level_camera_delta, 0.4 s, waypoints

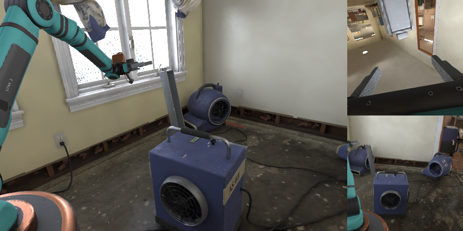R -163 135 1212, 95 -18 -25, 26 6 96, 110. Camera 983, -2 35 93, 100 6 0

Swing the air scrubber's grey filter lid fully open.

done
